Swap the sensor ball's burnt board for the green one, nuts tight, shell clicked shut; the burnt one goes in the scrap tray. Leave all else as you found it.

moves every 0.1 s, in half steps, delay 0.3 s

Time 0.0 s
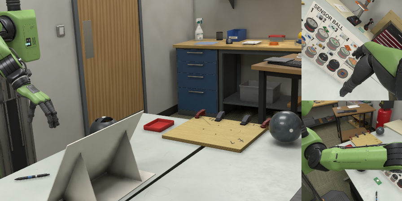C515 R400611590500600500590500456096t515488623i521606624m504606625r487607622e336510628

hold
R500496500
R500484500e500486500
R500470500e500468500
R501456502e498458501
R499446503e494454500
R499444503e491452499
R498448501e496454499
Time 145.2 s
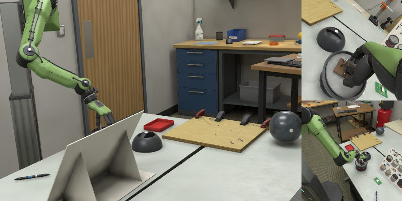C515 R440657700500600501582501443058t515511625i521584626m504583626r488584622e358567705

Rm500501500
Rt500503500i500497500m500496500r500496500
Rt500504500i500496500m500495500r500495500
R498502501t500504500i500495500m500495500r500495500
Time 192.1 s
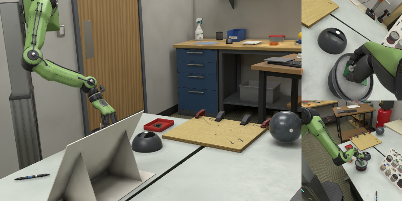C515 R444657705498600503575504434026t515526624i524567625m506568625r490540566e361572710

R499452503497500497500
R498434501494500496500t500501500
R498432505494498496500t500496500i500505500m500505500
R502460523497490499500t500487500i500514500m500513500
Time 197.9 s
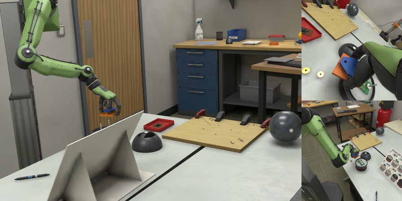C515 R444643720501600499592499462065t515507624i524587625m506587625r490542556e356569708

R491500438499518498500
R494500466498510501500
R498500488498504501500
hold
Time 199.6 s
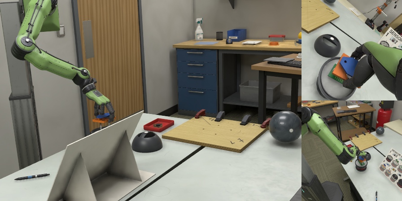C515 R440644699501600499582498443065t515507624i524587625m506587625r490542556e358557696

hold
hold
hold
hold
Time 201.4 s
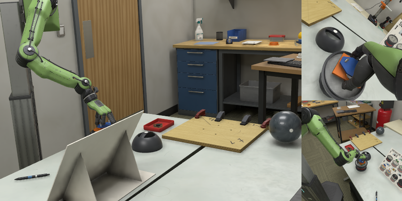C515 R440656699500600501582501442076t515501624i524592626m506592625r490543556e358566704

Rr500498504
Rr500500503
Rr500500503
Rr500500503
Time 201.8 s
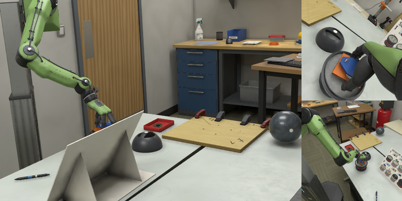C515 R440655699500600500582501442080t515499624i524594625m506594625r490541563e358566704

Rr500500503
Rr500500503
R498500501
R498484501
R498464501499500498500r499500502
R501444502499500496500r500500499
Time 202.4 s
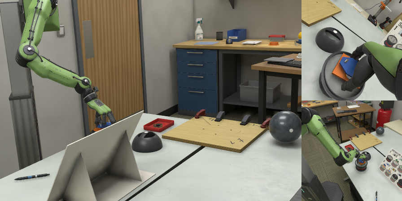C515 R440655699500600500582500442080t515499624i523594625m506594625r490540566e359566704

R500438506499498496500t500505500i500496500m500496500
R503452527497492499500t500513500i500488500m500488500r500500498
R509474550498484501500t500513500m500488500
R514504569501476502500t500512500i500489500m500488500
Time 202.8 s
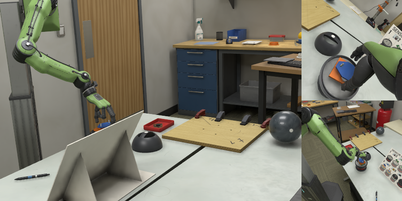C515 R440644700502600499582498443079t515500624i523594625m506593625r490540567e358558697

R515530579501472502500t500511500i500489500m500488500
R514554576503474501500t500501500i500499500m500499500
R513568567503476501500t500506499i500497499m500497499r500500499
R511574562501478502500t500503500i500496500m500497500r501500500
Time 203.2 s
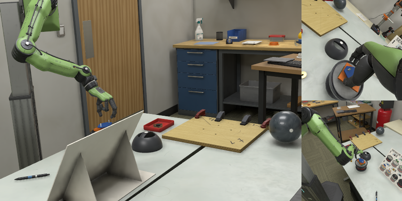C515 R443643711501600499589498454051t515514624i523581626m506580625r490540566e357560699

R513574561501478502500i500495500
R511574562502478499500t500499500i500501500m500500501r500500501
R511572560502480499500t500507499i500497499m500497499r499500499
R510562552500482500500t500502500i500498500m500499500r499500500
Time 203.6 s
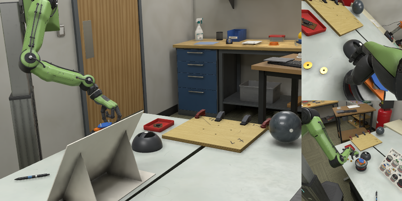C515 R446660726500600500596500472039t515520624i523574625m506573625r491540566e357578719

R508546542499486498500t500504500i500497500m500497499r500500499
R504526522500492500500t499498500m500501500r500500501
R500508506t500498500
R498500501500500500500
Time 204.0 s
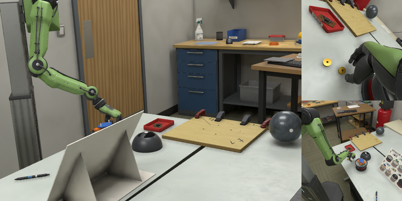C515 R448673738500600500599500485034t515523624i523572625m506572625r490540566e362585732

Ri500501500
R500502500
R502514499
R503526501
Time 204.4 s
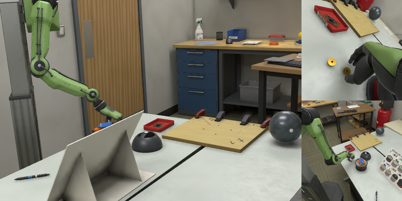C515 R448674738500600499599500486036t515521624i523572625m506573625r490540566e362586734

R503528501
R500522500
R500512500
R500504500500500500500
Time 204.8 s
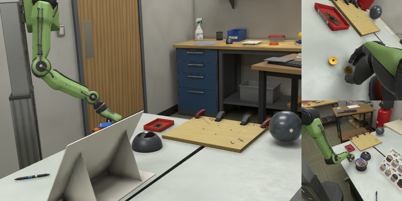C515 R448678739500600500599500486036t515521624i523573625m506573625r490540566e365587736

hold
Rt500505500i500498500m500498500r500500499
Rt500509499i500496500m500496499r500500497
Rt501511498i500495499m500495499
Rt501510498i500495499m500495499r500500497
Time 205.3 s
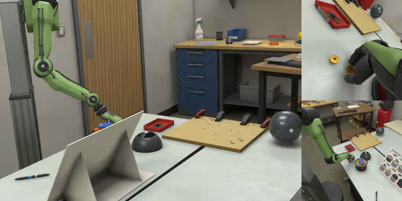C515 R448680739500600500599500486036t515521624i523573625m506573625r490540566e366587736

Ri500496500m500496500r500500497
Rt500504500i500497500m500497500
Rt500505499i500496499m500497499r500500497
Rt500506499i499496499m500496499r500501497
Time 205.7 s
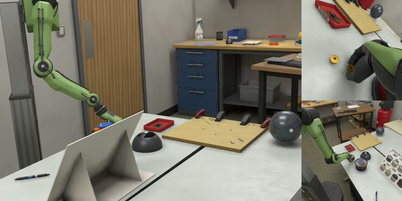C515 R448680738500600500599500486021t516531622i523568624m506568624r490540563e366587736

R500494500i499495499
R499484498r500501497
R492464490500504500500t500503499i500497500m500498500
R484442478502508499500t500504499i500498500r500501498
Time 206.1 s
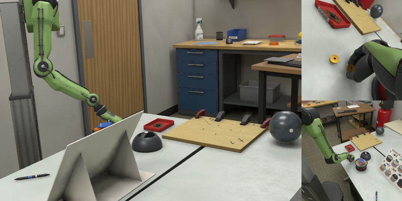C515 R448680738500600500599500486019t516532623i523566625m506566624r490541559e366587736

R473428465503512501500i500497500r500502499
R466422459501514502500t500506499m500497499
R464420458501514502500t500507499i500496499
R466420457501516502500t501508498m500496499
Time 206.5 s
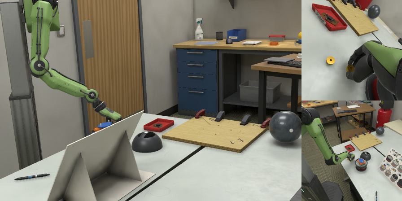C515 R447673736500600500599500483019t516531623i524566625m506565625r490542557e361585731

R468424452501518502500i499495499
R471432442501520502500t501509498i499494499m500495499
R479444429500522500500
R488458417498524501500
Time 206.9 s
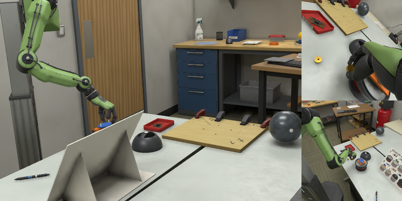C515 R439655727499600501596501473018t515532624i524566625m506565625r490543556e352574715

R498476410497526499500t501508498i499495499
R504490409497526497500t501507498i499496499m499497499
R507500419497522497500
R508502438497516497500m500497499
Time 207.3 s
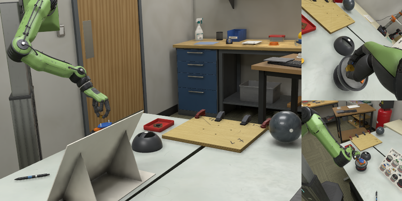C515 R435643712499600501591502458018t516532624i524565625m507564625r490543556e353557697

R505502466499510498500
R502500489
R502498499
R503498501498500501500
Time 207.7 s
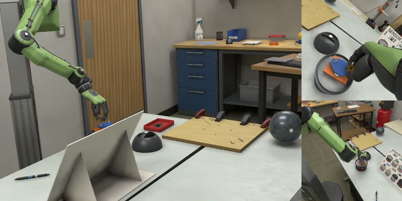C515 R436642695501600500583499444018t516532624i523565626m506564625r490543556e358549691

hold
hold
R498508501
R496514501
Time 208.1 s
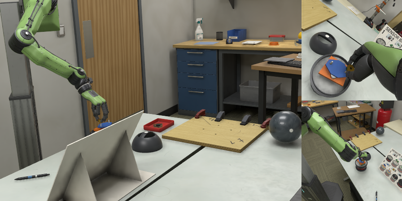C515 R436642694501600499582499442018t516531624i523565626m506565625r490543556e359549691

R498518501
R500516500500500500500
hold
R500502500
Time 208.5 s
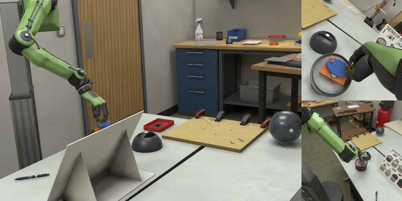C515 R436644694501600500582499442018t516531624i523565626m506565625r490543556e358551692

hold
hold
R500504500t501509498
R500508500500504500500m500496499
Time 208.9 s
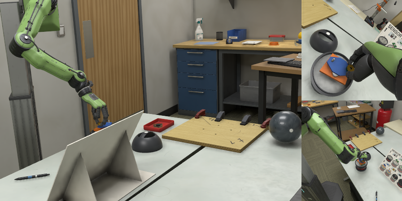C515 R436646694500600500582499442018t516531624i523565626m506564625r490543556e357553694

R502506499500532500500
R504504499500564500500t501510497i499495499
R504504499500586500500t501512496
R501502497499598498500t502513495i499494498m499496498
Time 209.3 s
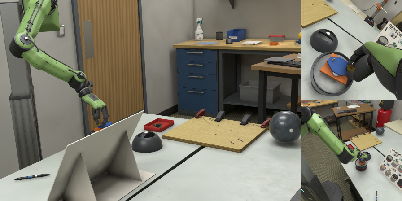C515 R436647694500600500581500441018t516531624i523565626m506564625r490543556e357554695

R501502497499604496500t502514496
R501502497496608495500
R499500498492606490500m500496499
R497502499489602487500t503513496
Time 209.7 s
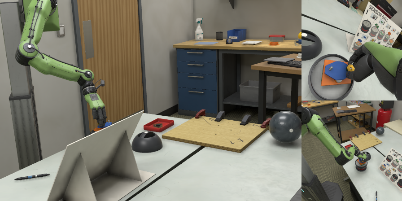C515 R436647694501600500537499407018t515531624i523564625m506564625r490543556e361566703

R497502499486594484500
R496502501484580484500t502510497i500495499m500496499
R496500499488550489500t500503500i500498500m500499500
R497500497495518498500t499499500i499500500m500501500
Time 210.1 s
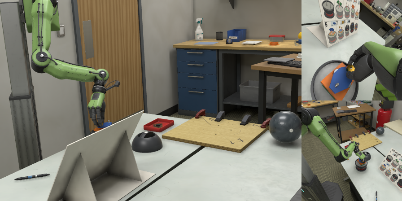C515 R436647694507599492463495407017t515532624i523565625m506564625r490543556e373576715

R497500492506476506500t499497500i499502500m500502500
R499500492514440514500t500497500i500503500m500504500
R498498494517416517500t500497500i500503500m500504500
R501500496514404516500
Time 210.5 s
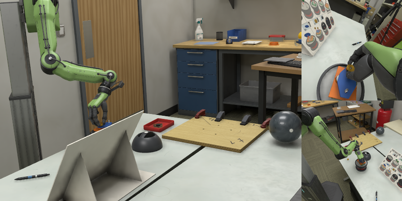C515 R436647694509598481431493428019t515531624i524565626m506564625r490543556e380579720

R501500497509396514500
R502500499506390511500
R501500502504384505500
R501500502503382501500
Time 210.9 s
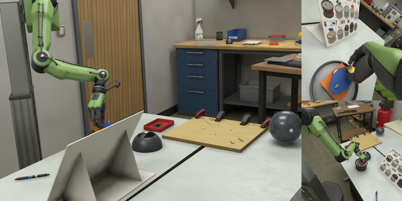C515 R436647694504600495480496402027t515526624i523569626m506569625r490543556e370575712

R501500502500384500500t500499500r500499502
R501500502497386499500t500503500i501495500m501496500r500497510
R499500504491392499500t500504500
R498500505482398498500i500494500m500495500
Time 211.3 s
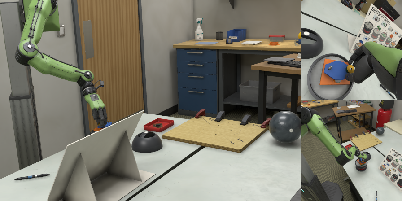C515 R436647694500600499567500426028t515526624i523569626m506569625r490543556e358557697

R498500505473408497500t500503500i500496500m500495500
R497500503470422494500i500498499m500499499
R499500503479450495500t501508498i499495498m500498498r500500498
R498500501493484498500t501511497i499494498m500497498r500500497
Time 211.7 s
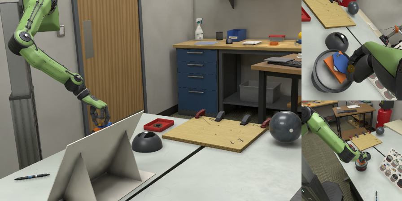C515 R436648694502600492599496486021t515529624i524564626m507565625r490540566e357550692

R500500500511526502500t500508498i499496499m500498499
R503498497527562505500t500509498i499494499m500496500r500500497
R505498496531586504500m500496499r500500497
R502498495527596503500t502509498i499493498m500495499
